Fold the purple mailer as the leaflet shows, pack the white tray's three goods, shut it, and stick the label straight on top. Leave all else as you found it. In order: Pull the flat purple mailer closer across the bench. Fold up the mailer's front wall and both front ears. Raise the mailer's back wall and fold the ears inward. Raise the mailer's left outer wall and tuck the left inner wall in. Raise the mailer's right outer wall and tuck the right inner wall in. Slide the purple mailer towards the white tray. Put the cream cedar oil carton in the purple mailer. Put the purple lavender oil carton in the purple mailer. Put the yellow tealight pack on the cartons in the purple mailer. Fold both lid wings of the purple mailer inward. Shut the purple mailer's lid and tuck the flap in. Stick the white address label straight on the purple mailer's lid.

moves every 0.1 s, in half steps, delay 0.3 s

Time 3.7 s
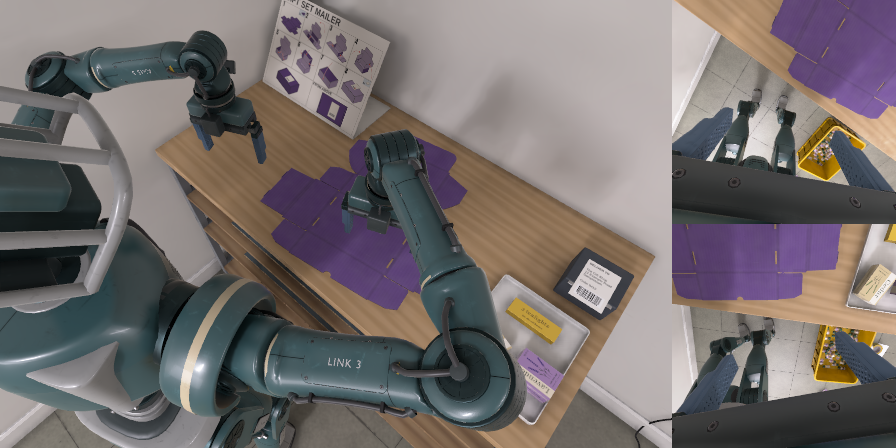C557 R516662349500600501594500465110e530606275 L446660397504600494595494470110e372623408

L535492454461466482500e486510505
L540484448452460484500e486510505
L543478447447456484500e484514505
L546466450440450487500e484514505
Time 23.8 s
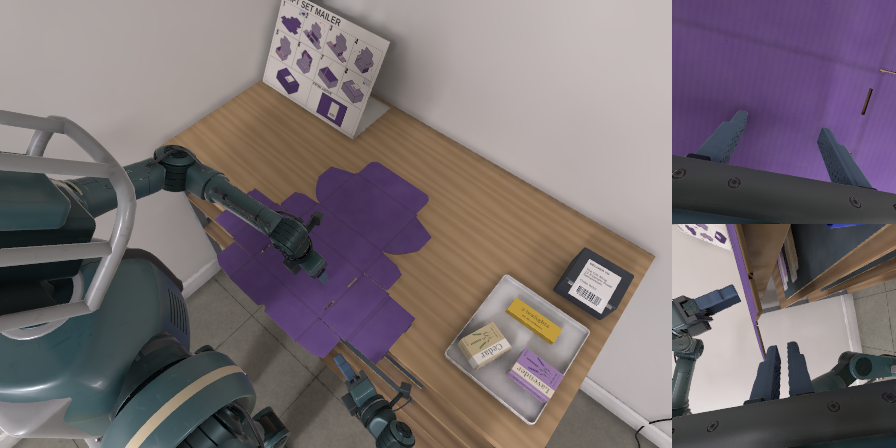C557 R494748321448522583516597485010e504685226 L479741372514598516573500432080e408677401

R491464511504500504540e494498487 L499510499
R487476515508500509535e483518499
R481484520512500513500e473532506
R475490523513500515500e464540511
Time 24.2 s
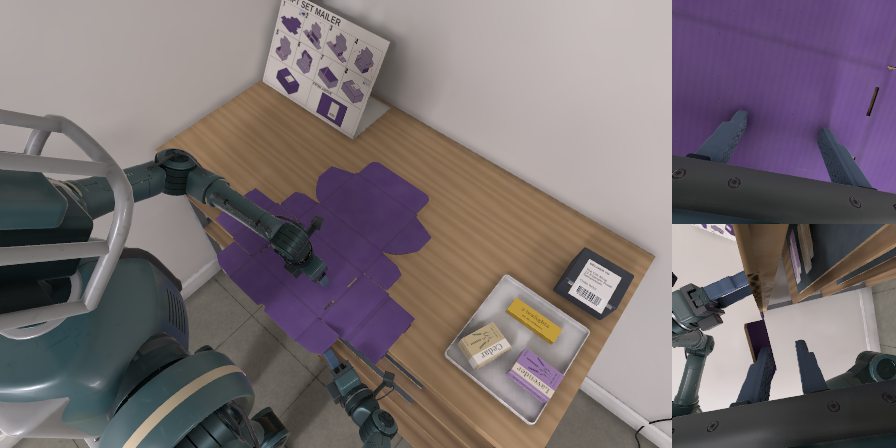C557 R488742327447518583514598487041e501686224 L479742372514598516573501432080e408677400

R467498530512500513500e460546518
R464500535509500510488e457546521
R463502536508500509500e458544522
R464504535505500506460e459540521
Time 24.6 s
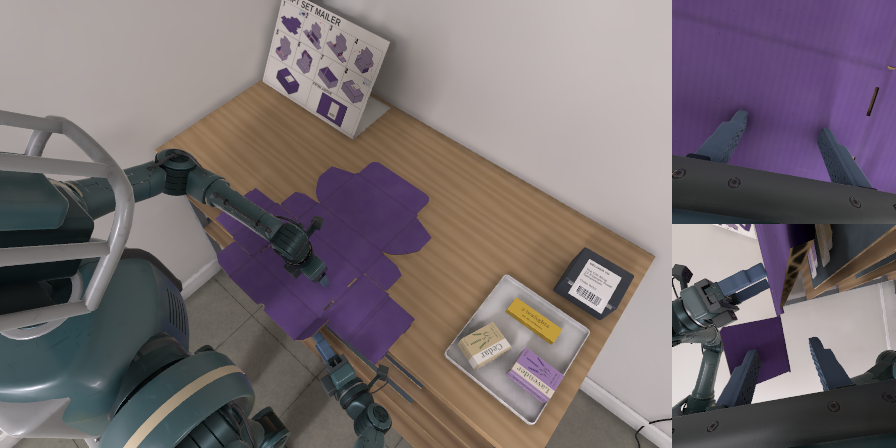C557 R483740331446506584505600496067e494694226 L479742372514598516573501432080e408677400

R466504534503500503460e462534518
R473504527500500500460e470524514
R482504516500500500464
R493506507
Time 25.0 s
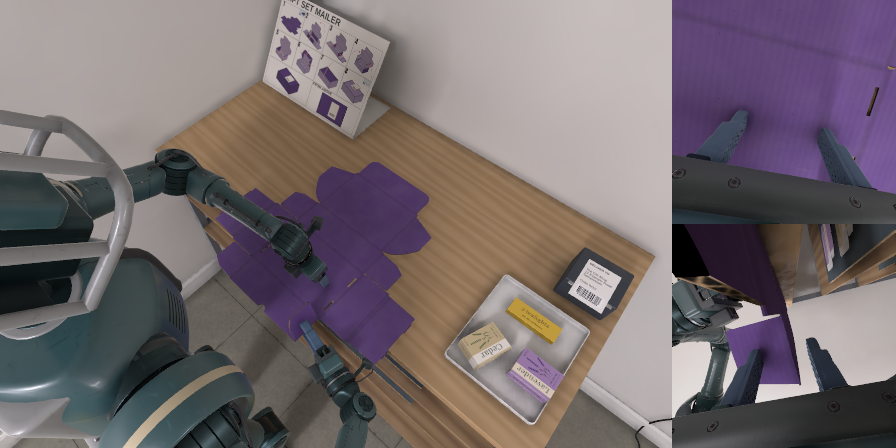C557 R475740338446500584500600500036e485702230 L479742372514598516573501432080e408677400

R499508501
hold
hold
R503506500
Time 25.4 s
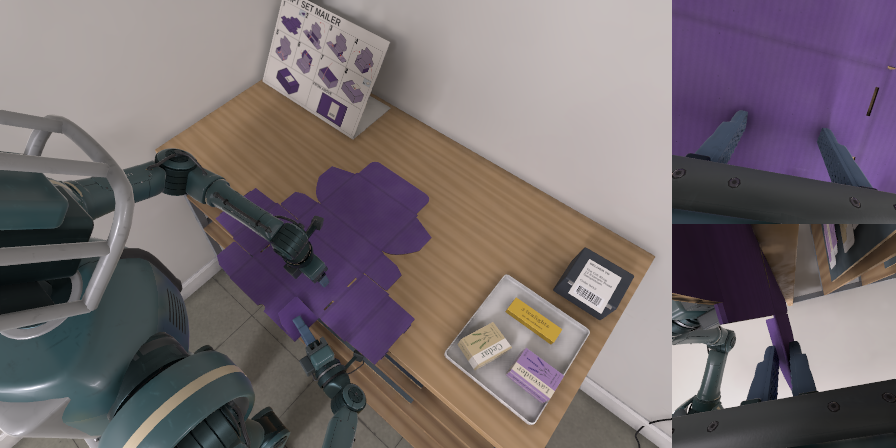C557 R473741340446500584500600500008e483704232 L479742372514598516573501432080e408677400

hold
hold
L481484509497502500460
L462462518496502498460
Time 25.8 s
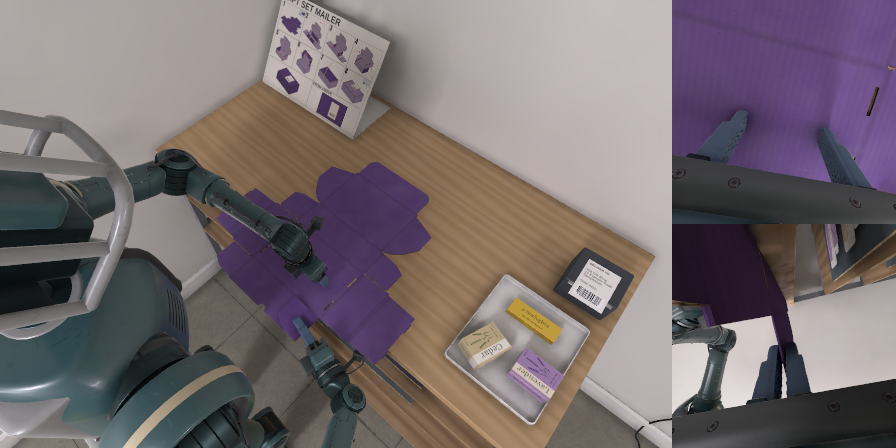C557 R473741340446498584500600502007e482705232 L479742372514598516573501432080e408677400

L445454531493500490460
L433464537488498484460e400482553
L420480543483498478460e366486552
L413490547480498472461e340486541
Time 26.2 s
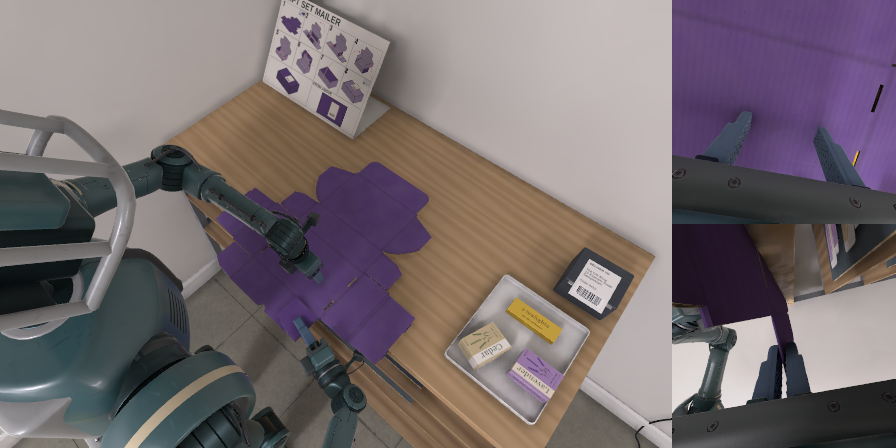C557 R473742340445498584499600502007e483705232 L474737374515598514572499431062e400675406

L407494549477498469500
L406494548476500468500
L406494548477500469500
L407494549477498469500
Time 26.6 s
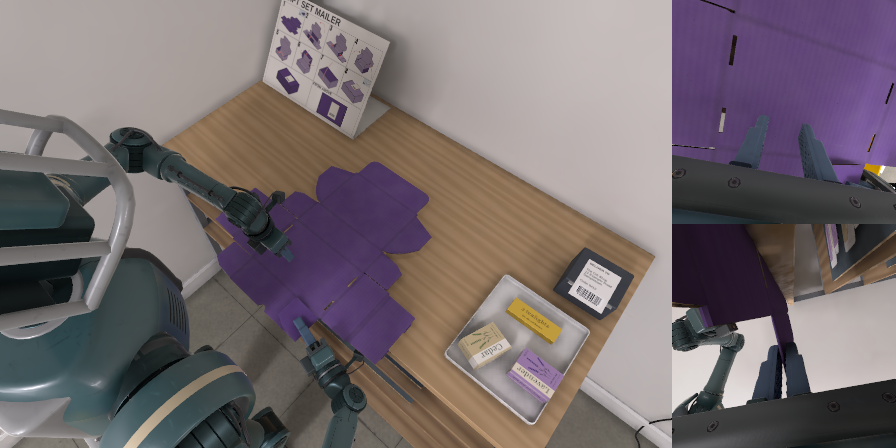C557 R473742340445498584499600502007e483705232 L455733384535594500571474434021e368672415

L414492546477498472500
L419494541479498474500
L433498534480498475500
L449504525483500478500
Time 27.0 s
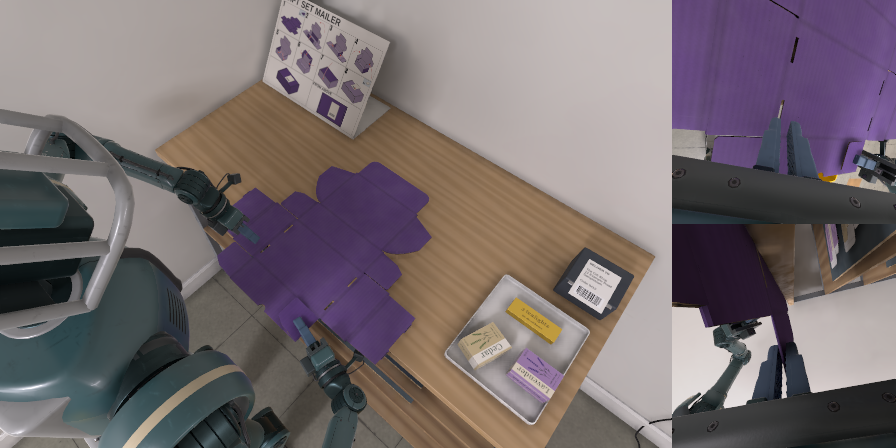C557 R473741340445498584499600502007e483705232 L435731393555582486563448441009e336661410

L461508517484500479500
L464512511482500481500
L469520504481502479500e480516481
L475528496478504476500e489534483
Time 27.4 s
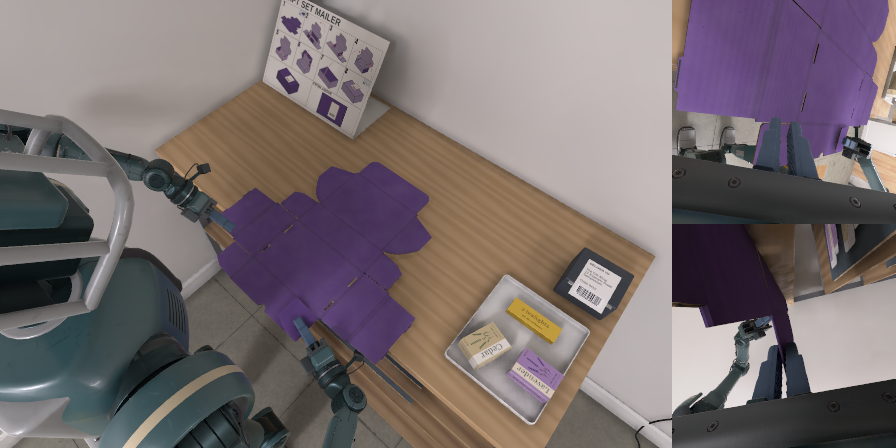C557 R473742340445498584499600502007e483705232 L424732399568570476553432450009e323654404

L479536489474504475500e494548481
L487548482469504469500e507576478
L490560471462504464500e516604467
L497560464463504466500e525612459
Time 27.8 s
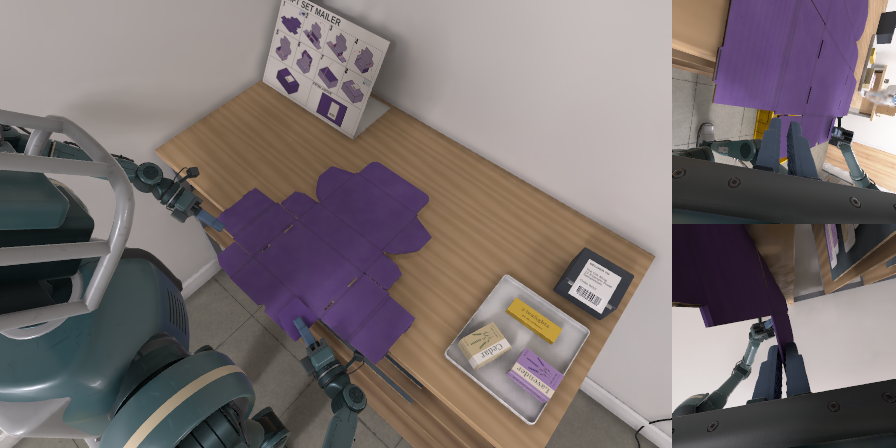C557 R473742340445498584499600502007e483705232 L418737399577554465540417461009e321660401

L509548459472504472500e528600456
L531526450482502484500e520572460
L545502448492500494540e509542468
L534472466499500499540e489508483
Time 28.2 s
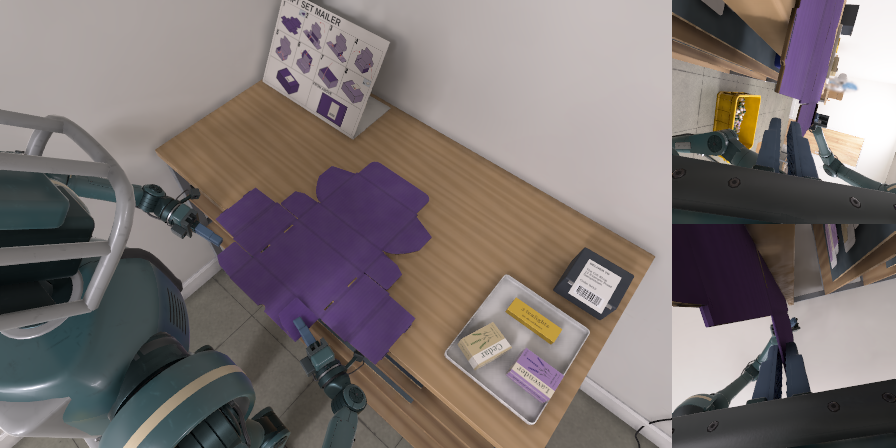C557 R473742340445498584500600502007e483705232 L417748392585524453518403483009e325681393

L515456487500500500540e479490492
R500502500 L506462495496500496540e485494492
L512476489492500491540e499512484
L519486482489500488540e508530476
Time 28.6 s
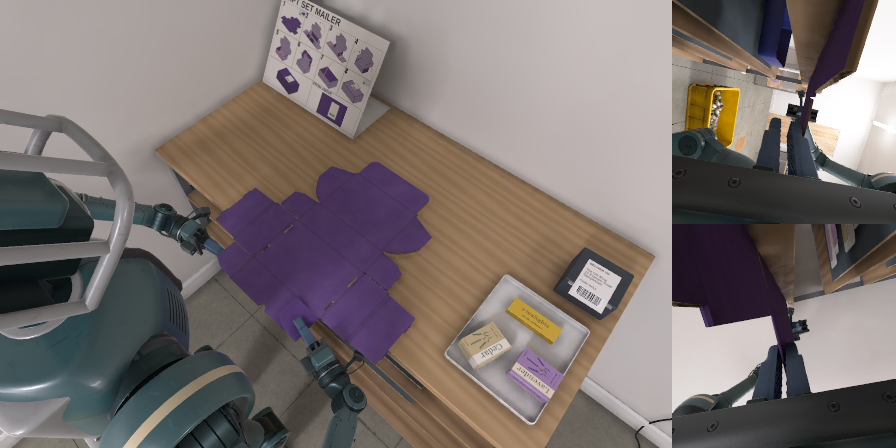C557 R473742340445498584500600502007e483705232 L424745385586520452515402486009e324685388

L527490476488500487540e514540468
L533496470488500487540e519546464
L537500466489500488514e522546461
L537502464490500492500e523544460
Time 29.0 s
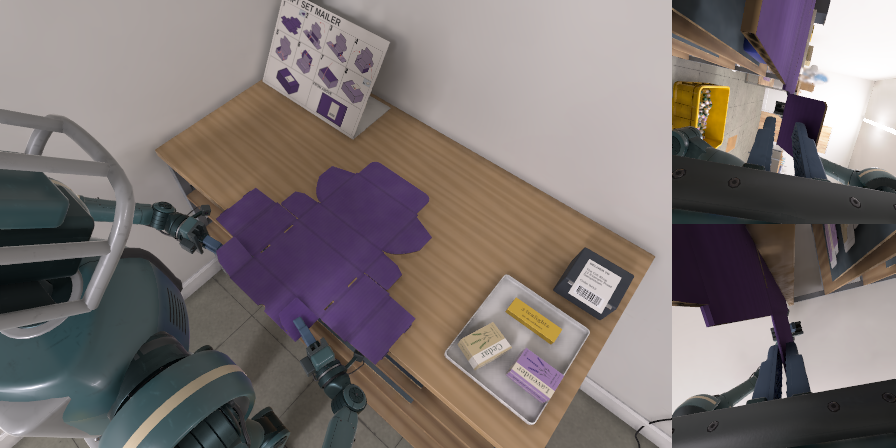C557 R473741340445498584499600501007e483705232 L427741382587510451507401493034e325690384

L537502464495500494461e522540461
L534504466497500497500e520534466
L528506472e517526471
L518506484
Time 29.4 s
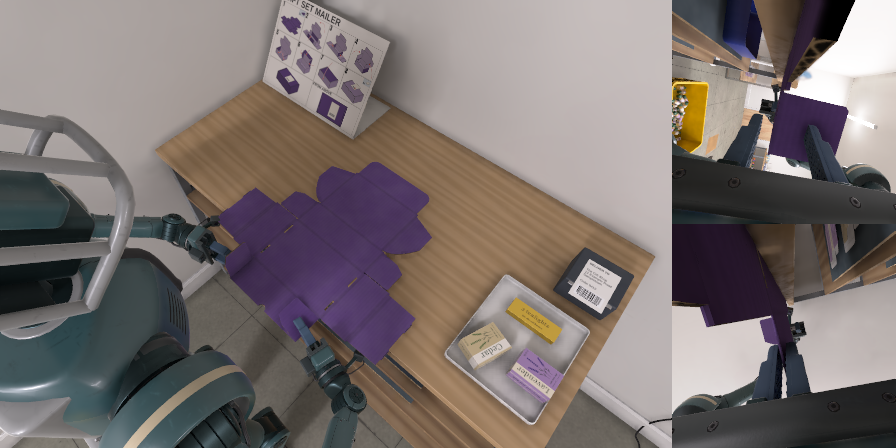C557 R473741340445498584500600501007e483705232 L434740375587501451501400499044e330699376

L507506493
L503504497
L503502500
L503502500
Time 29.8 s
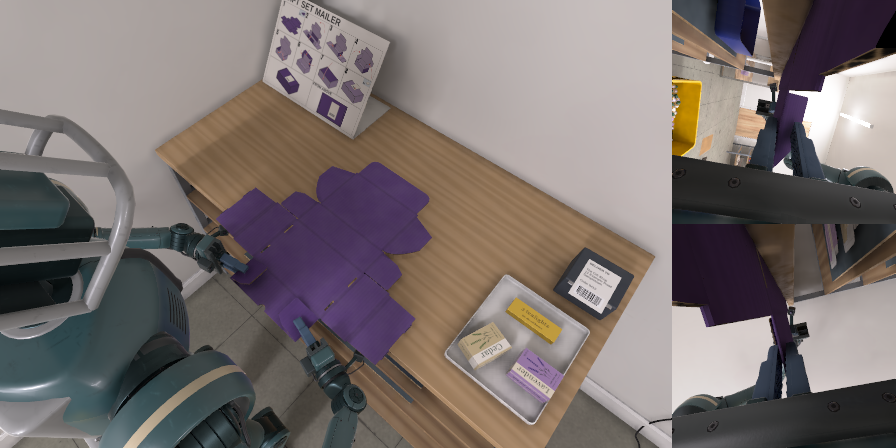C557 R473741340446498584499600501007e483705232 L438742371587500451500400500009e332703372

L501502501500500500518
L499500501
L496498504
L488494511
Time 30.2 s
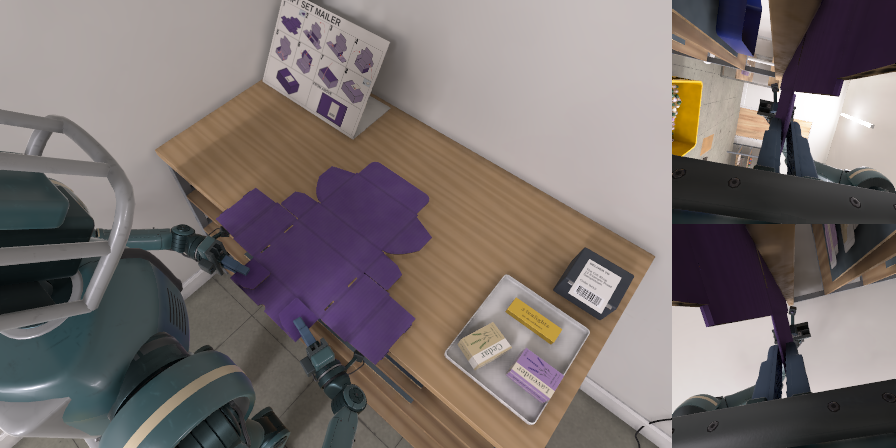C557 R473742340446499584500600501007e483705232 L439742370587500451500400500011e333703372

L481492520
L467494532e485494495
L458496541e483494494
L454498542e484488504
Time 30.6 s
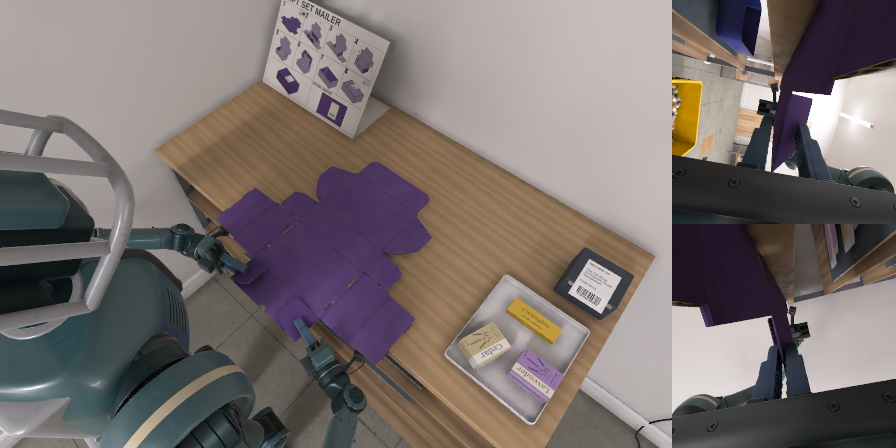C557 R473742340446499584500600501007e483705232 L436741373587500451500400500026e331702373

R500502500496500501500 L453496546500500500484e484484509
R500504500493502504500 L442486555e481484503
R499504501487502506500 L433474563499500501500e477480505
R500506500481502512500 L437468565493498504500e478478506
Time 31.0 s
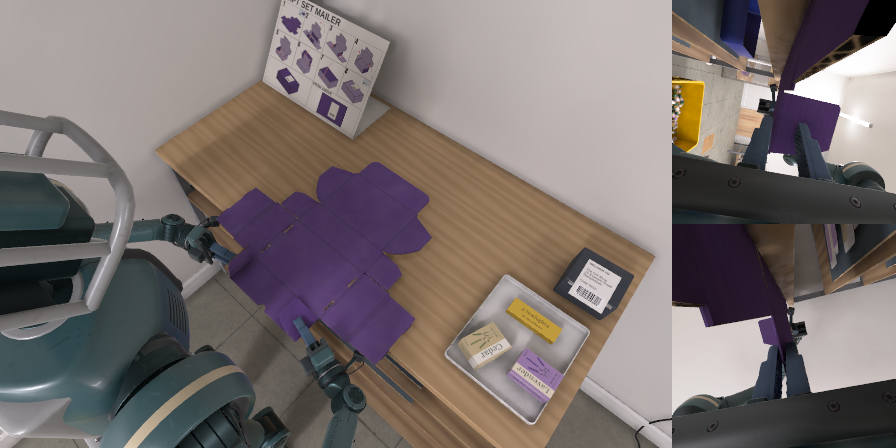C557 R473741340446499584499600501007e483705232 L429741380587500451500400500026e328700373

R501506501478500515500 L453468559484498512500e480476513
R503508500477500516500 L481466550469496525500e485478516
R504510502474500519500 L506466543456494538500e488476522
R506512503472500520500 L522464536445492547500
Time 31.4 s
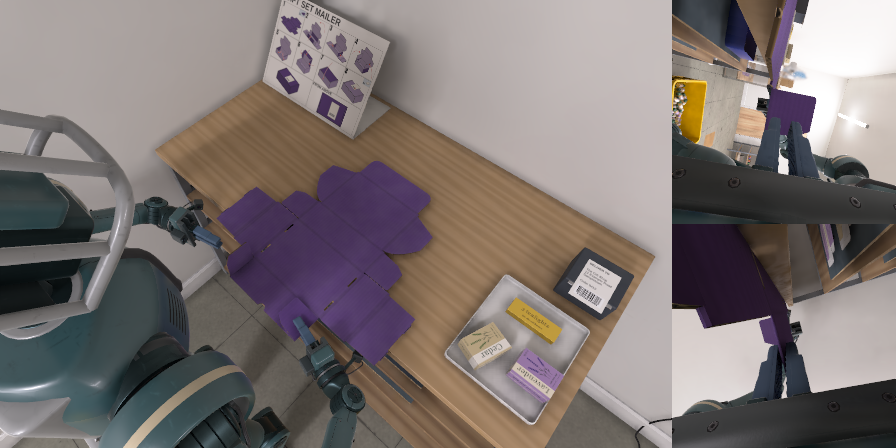C557 R473741340446501584492600494007e484703231 L416735393587501452503400503010e323695374

R507514505471500521500 L530466533441492551500
R510512508468502521500 L531466531440492550500
R511512509468502521500 L531466531438492551500
R512512510468502521500 L532466533438492551500
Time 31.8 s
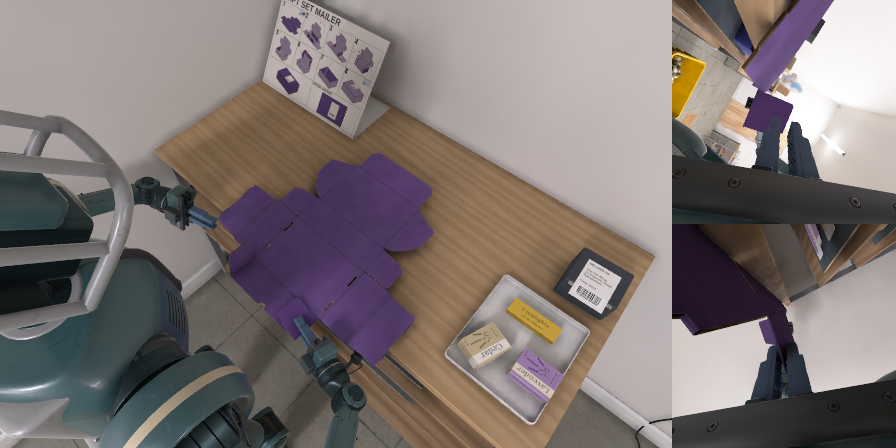C557 R473741341445504583480596482008e488702232 L417728401588511453530411535010e321688381

R512512510471502521500 L535468533440492552500
R512512510472500520500 L537470534440492552500
R512510510472500520500 L538472536440492552500
R511510509474500519500 L541474533440492552500
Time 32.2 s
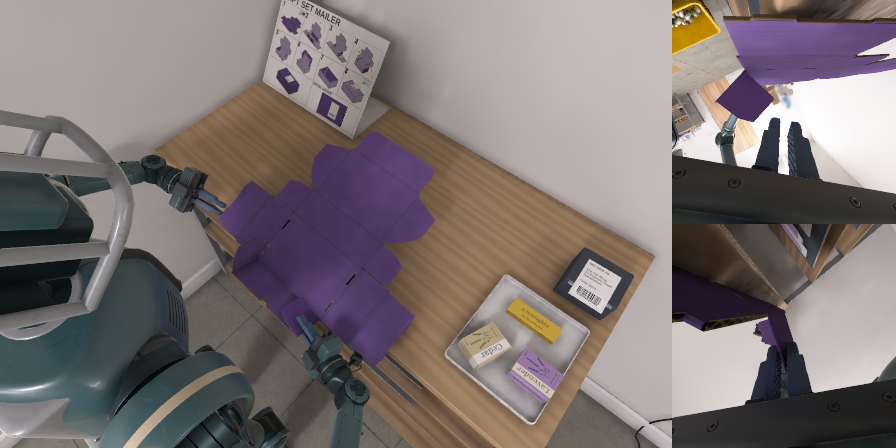C557 R474742342444510582465587466008e492700233 L424721408584522451553450569010e324680393

R511510509477500516500 L542476535439492552500
R511508509480502513500 L544474536439492552500
R511506509483502511500 L544474536439492552500
L545472535439492552500
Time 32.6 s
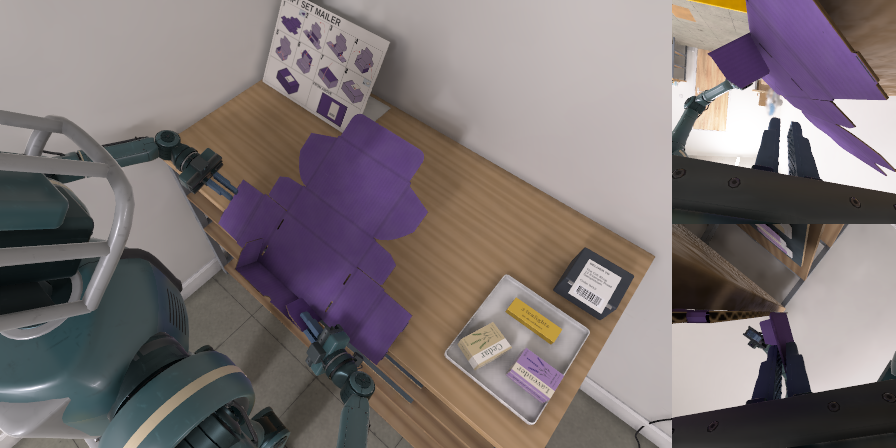C557 R476743344441515580454574452007e497698236 L433714416576531443556512582010e335678402

L541474530444492548500
L526484520466494531500
hold
hold
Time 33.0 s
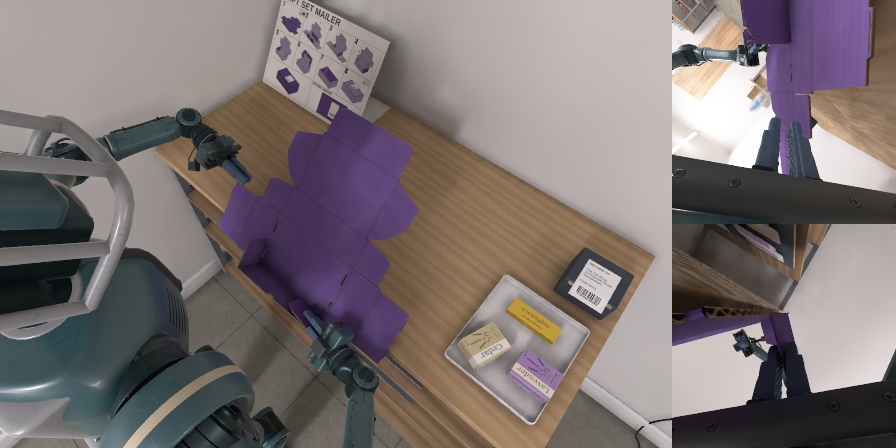C557 R477743345440517579450569447007e498698237 L441709422569532435540558571010e351678409

hold
hold
hold
L501502501
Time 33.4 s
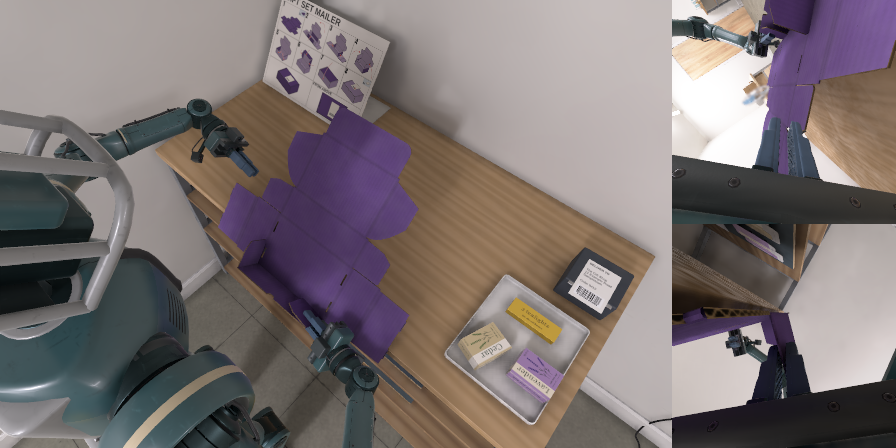C557 R477743345440517579450569447007e498698237 L442708424567532433533568566010e353677410

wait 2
L503504503
L511522509497500500500
L520542517497498500500
L529552520497498500500
L529552520496498501500
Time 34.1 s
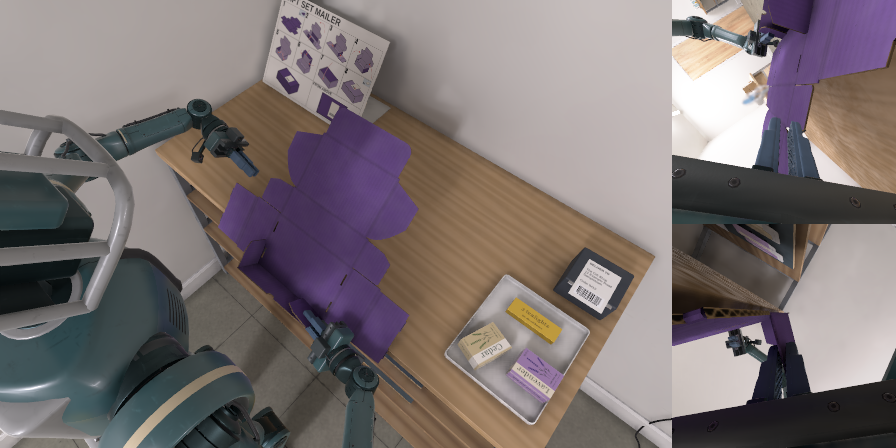C557 R477743345440517579450569447007e499698237 L443710425567531433533568565010e355678410

L531548513
L532540503500498500500
L542522481503498497500
L546502464504498496540e496508496
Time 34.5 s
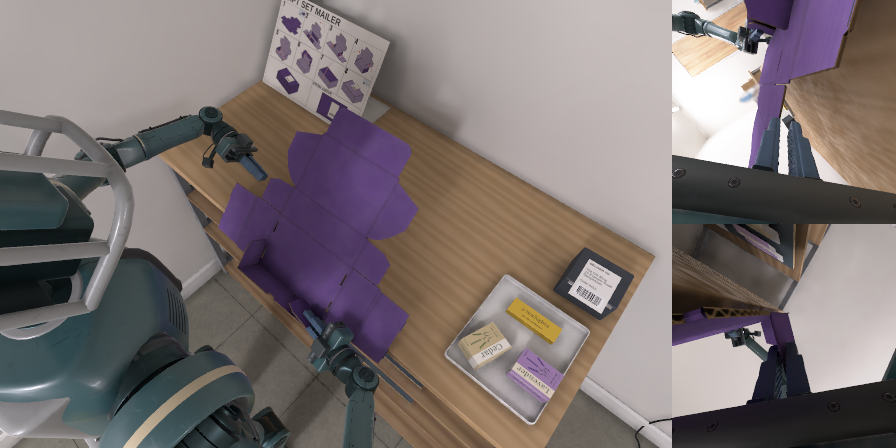C557 R477743345440517579450569447007e499698237 L448719428568530433532570564010e367682409

L520482460503500497540
L492470467501500499540
L487474474497504497540
L500482476495508494538
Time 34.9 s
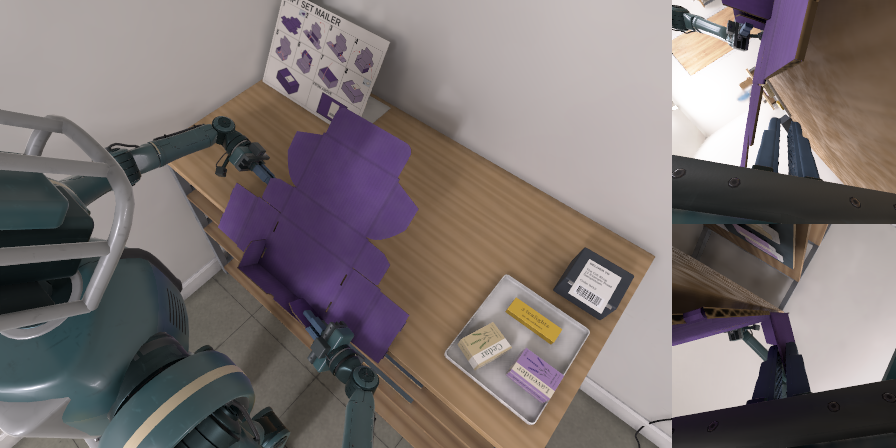C557 R477743345440517578450569447007e498698237 L457722423569529434533568565015e368683408

L512488475492512491500
L520492471491514490500
L530494470492512491500
L535498468493510493484
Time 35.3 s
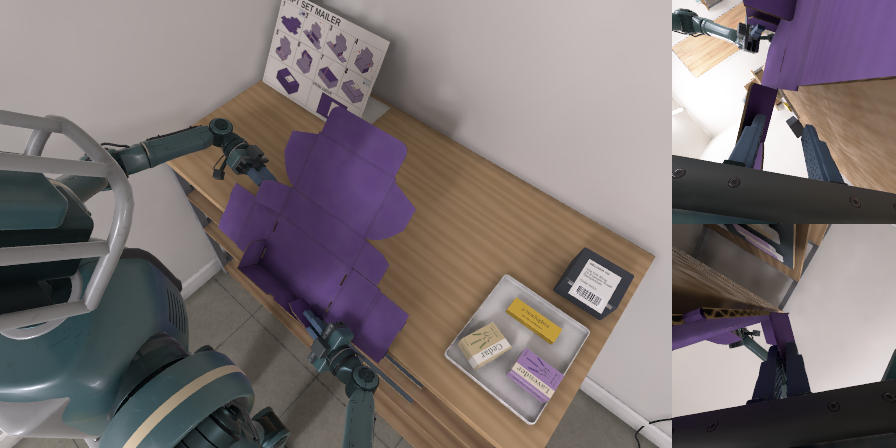C557 R477744345440517579450569448007e498698237 L455718418567526431538568563051e365684408

L538502465495510494500
L540504466496508496460
L538502471497504497460
L534504475499500499460
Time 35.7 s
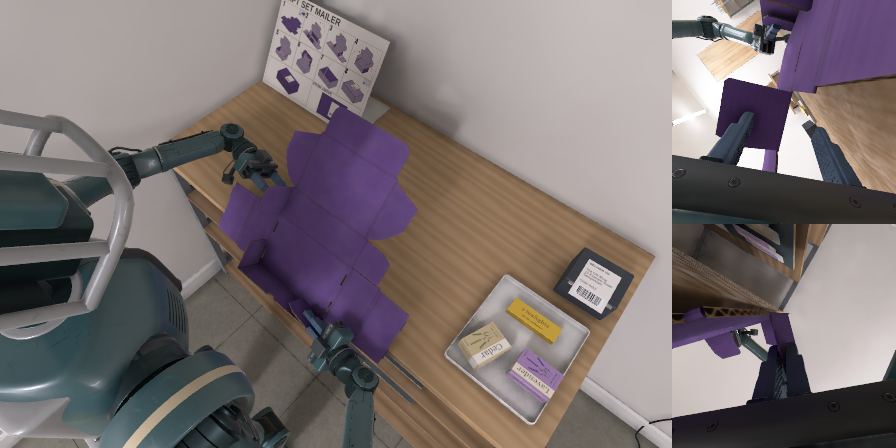C557 R477743345441517579450569447007e499697237 L461716411563518424547569555057e373686406

L525504486500500500465
L513506496
L506504503
L503504503
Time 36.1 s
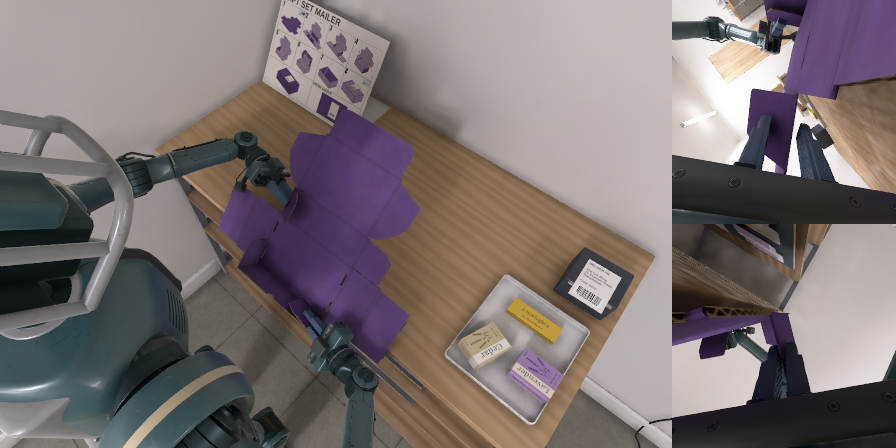C557 R477743345441517579450569448007e498698237 L468717405561515422550569552021e379688405

L503504503
hold
L503504503
hold
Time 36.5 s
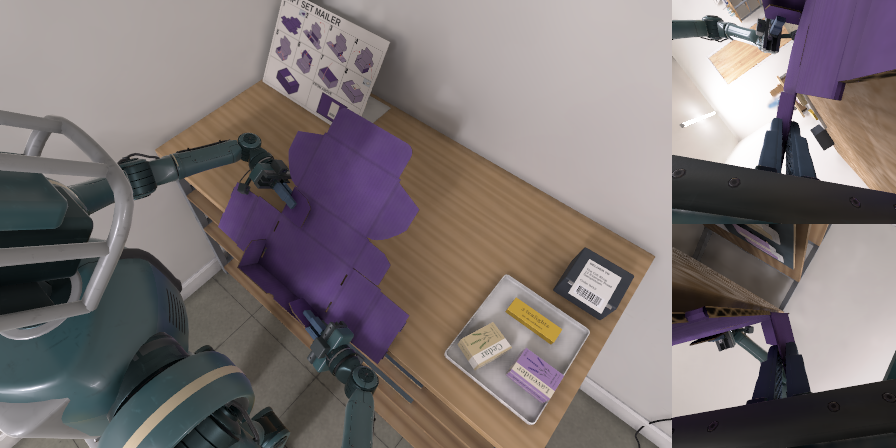C557 R477743345441517579450569448007e498697237 L469717405560515422550569552006e380688404

hold
R504500502491502505500e514490503 L505506506507500493500
R504496502485502511500 L510508508515500487500
R506492503479500516500 L511512509519502482500
R506490503478500517500 L514514509522502480500
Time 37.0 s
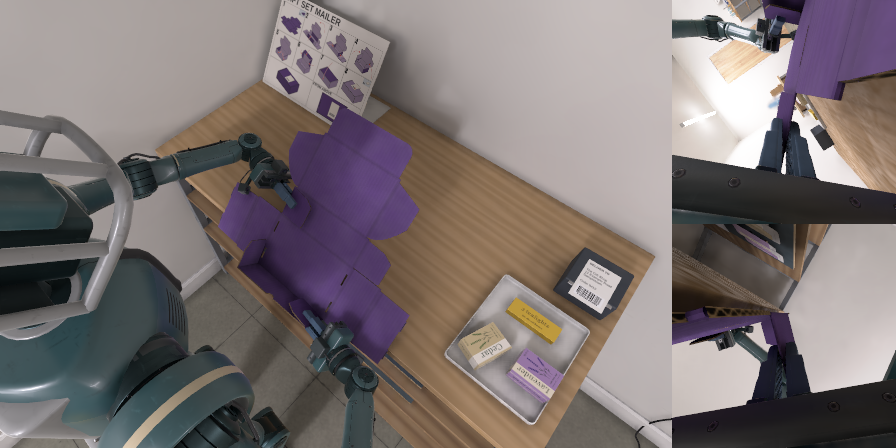C557 R477743345441517579449567447007e499697237 L470718406560515422551568553006e380688404

R506488503476500522500 L515518511524502478500
R506486503475502523500 L517520509527504476500
R506484503472500523500 L515524508528504474500
R507482505472500523500 L513526505528504472500
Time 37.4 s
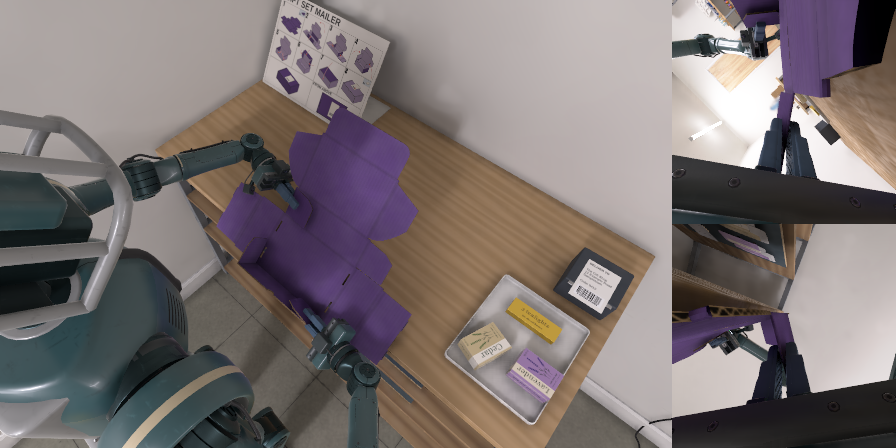C557 R477740345438520576441552438007e504693238 L471720407561518423560554559007e384688404

R508482506472500523500 L508530503527506473500
R508484506475500523500 L507532502528506474500
R508486506476500522500 L506532500525506477500
R508488506478498520500 L503534497524506478500
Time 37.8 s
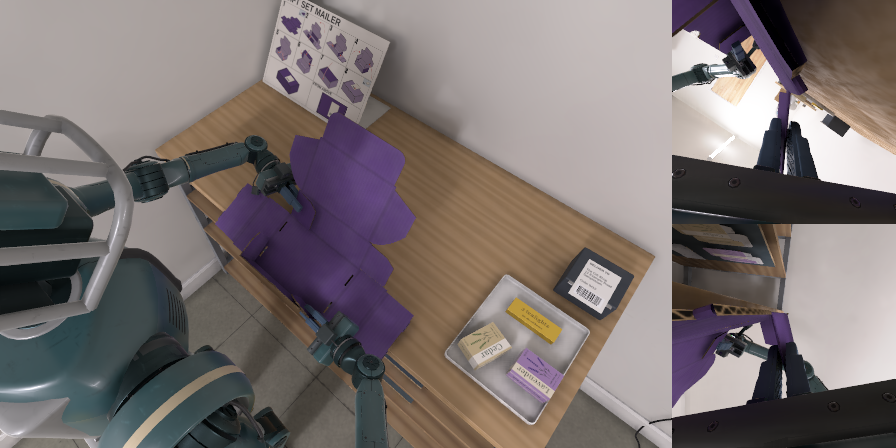C557 R478735346435523572434530431007e509689239 L473725408562520424569532565008e388688402

R508490506481498518500 L502532496521506481500
R507494505484498515519 L502528496518504484500
R507498502490498509500 L500518497
R507496502 L500508497
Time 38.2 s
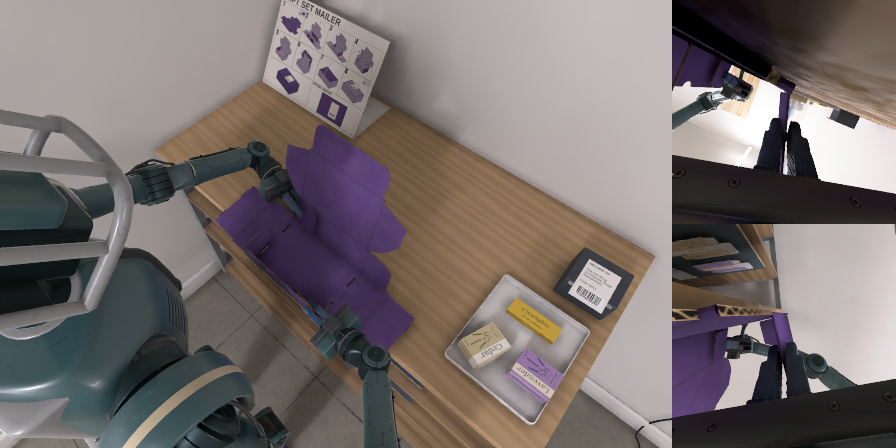C557 R479732347432524569431508428008e512686242 L474731408562522425575510565008e391689400

R511494498
R523496490
R538498476e509482489 L499504499503502500500
R545500467e504484480
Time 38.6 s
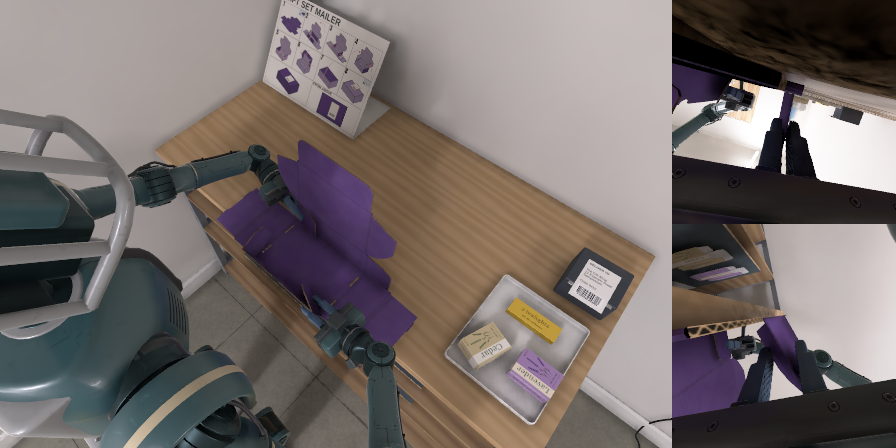C557 R481731347430524568431503428026e513686243 L474733408563523426575506565006e392689400

R549500461e496490474
R549498458502498496474
R558492463513488472500
R566486475525476450500
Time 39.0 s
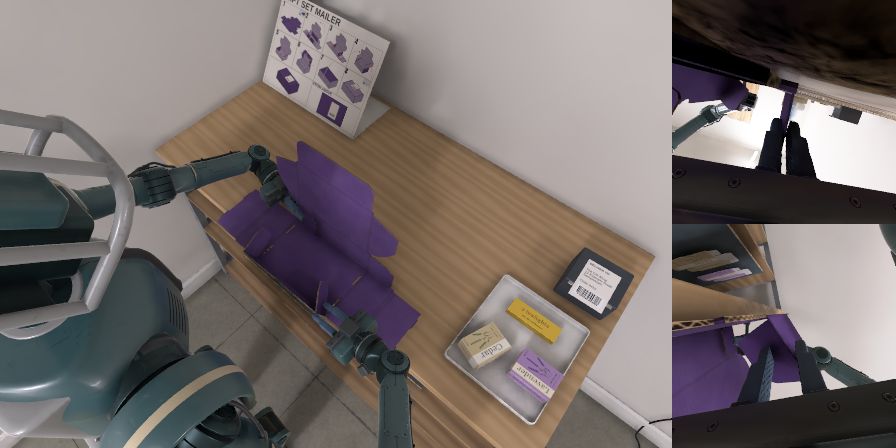C557 R490731340430524568431504428025e513683239 L474733408563523426575506566006e391690400

R569484486531470436500
R565486497531470434500
R560492513531470434500
R557498527533468435500
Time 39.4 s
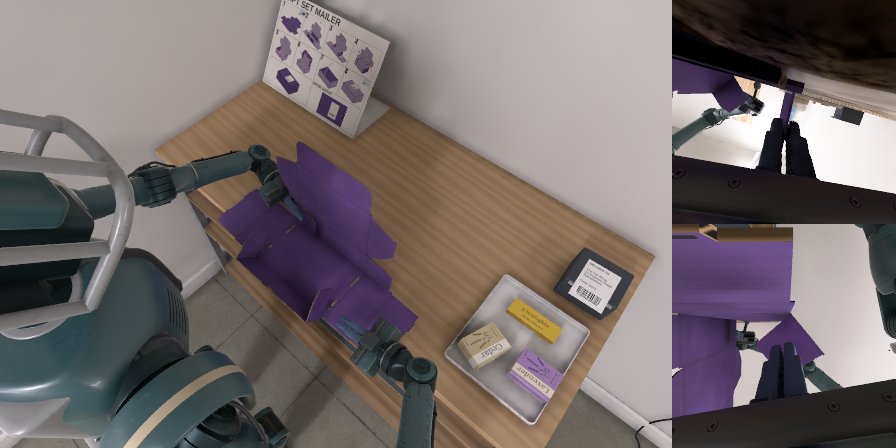C557 R502728335430536562447533422000e516678237 L474733407562523425576505565006e392689400

R552502536533468435500
R552500539531470434500
R553500541531472434500e513494526
R555500542531472436500
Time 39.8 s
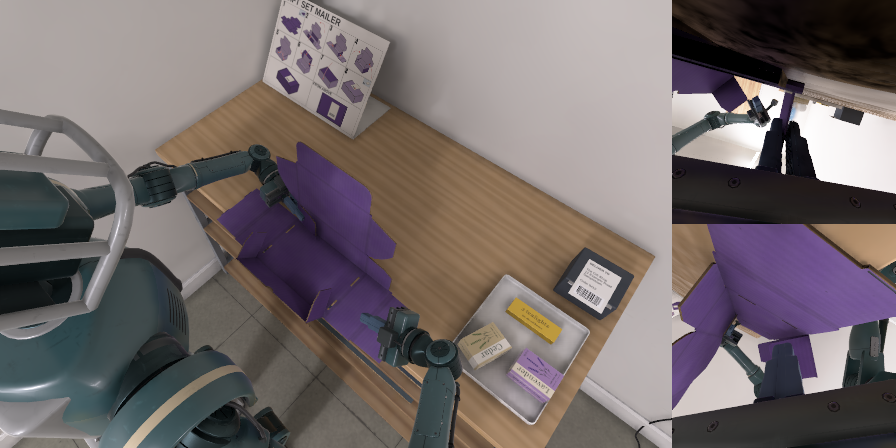C557 R514728339439553558489568427000e518677242 L474733407562523425576506565006e392689400

R555500545527474443500
R556500549524478452500
R557504554514486471500
R553508558505496487500
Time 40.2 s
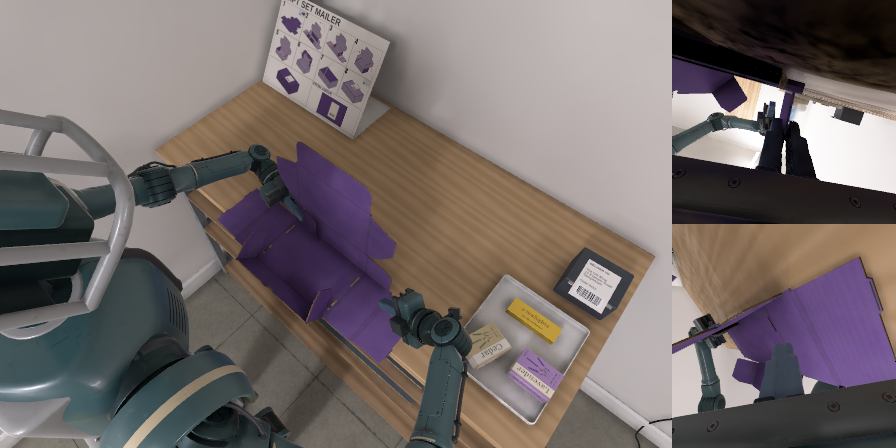C557 R527727349456566561540575448000e520677248 L474733407562523425576506565006e392689400

R519510553500500497500
R480512543
R459512538
R457512533
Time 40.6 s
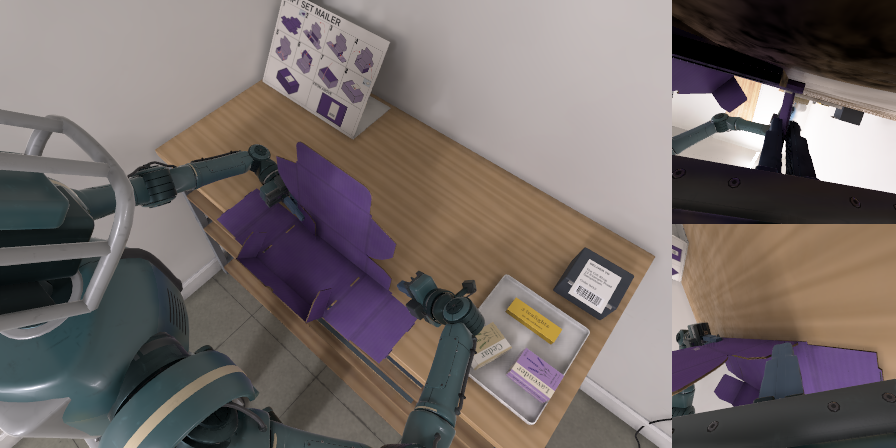C557 R534729359459567562549573453000e521680260 L474733407562523425576506565006e392689400

R465508515
R472504493
R463506474e500494462
R454506464500500500500
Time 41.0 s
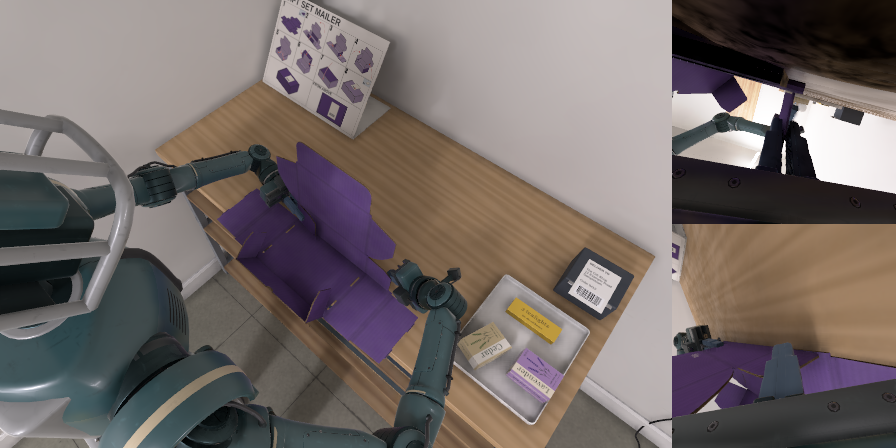C557 R527730365460567562549573453000e520682263 L474733408562523425576505565006e392689400

R442508463500504494500
R432508473499506490500
R431502493501510486500
R432500511501512483500
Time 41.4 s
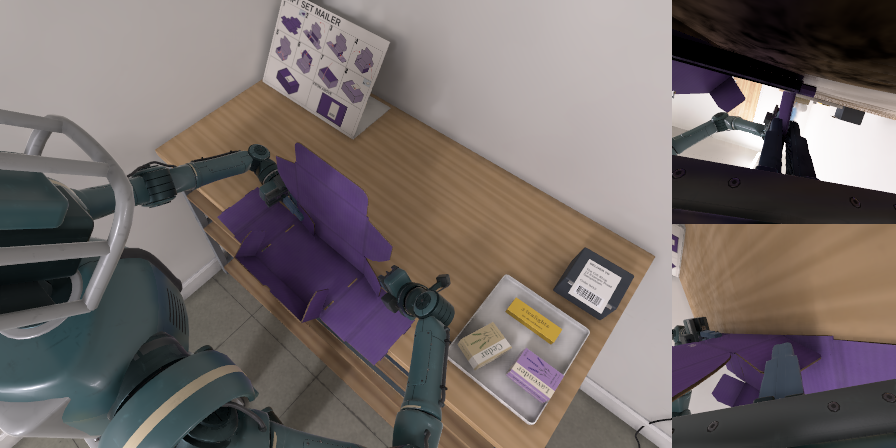C557 R518731359462568563550572452000e520680253 L474733407562523425576505564006e392689400

R438500527501512480500
R447498543501510480500
R463498555499510482500
R476498560499510482500
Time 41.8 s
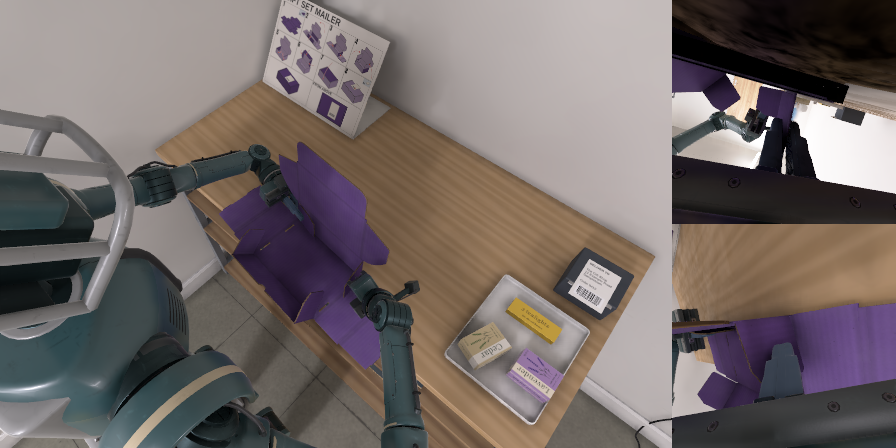C557 R505731361476572566555566448000e519680250 L474733407562523425576505564006e392689400

R493498561501508486500
R503500554500504492500
R507500534
R502498509497500497500
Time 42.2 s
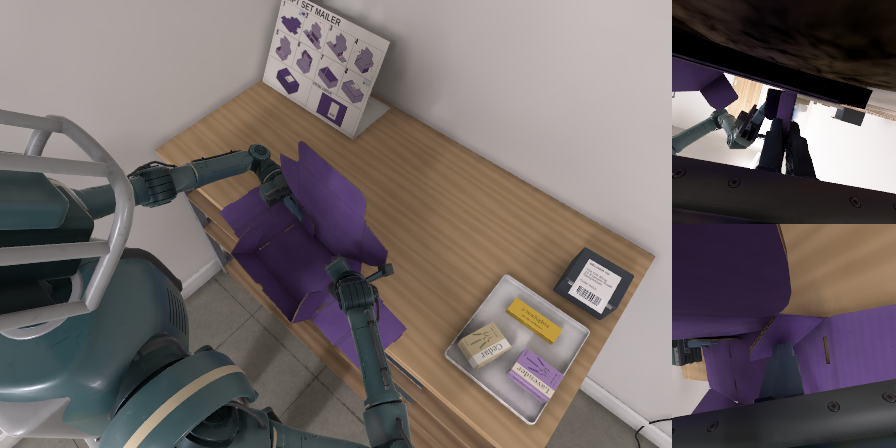C557 R499731372490574567559559444000e516687261 L474733407562523425576506564006e392689400

R495484480491502487500
R488468460483502475540 L499504499
R485460448479502468540e515480505
R486458446478502466540e515478511
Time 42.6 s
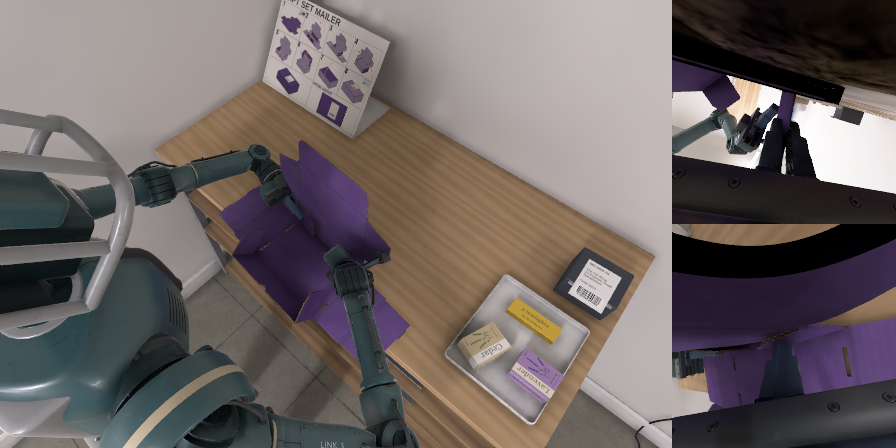C557 R499729374496577563562552441000e516687265 L474733408562523425576505565006e392689400

R487460444478502464540e512482519
R489460443478502461540
R490460441478502458540
R490460444478502461536
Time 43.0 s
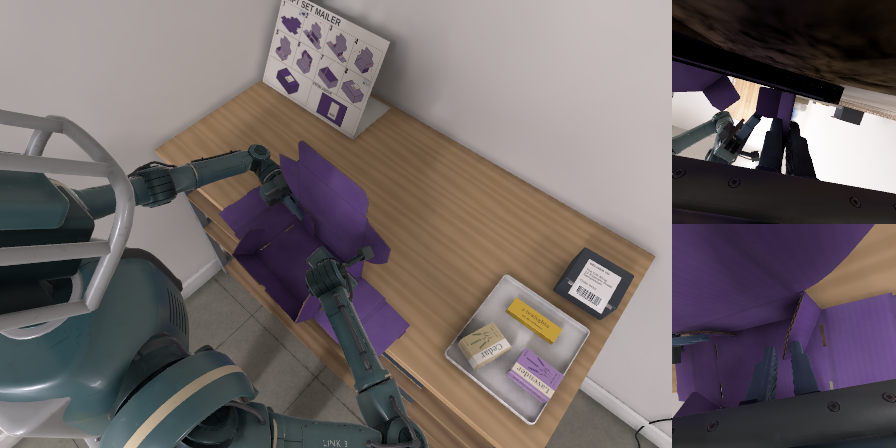C557 R496721364514584552570529435025e519683267 L474733408562523425576505565006e392689400

R493474463486502475500
R498490486493502490500
hold
hold
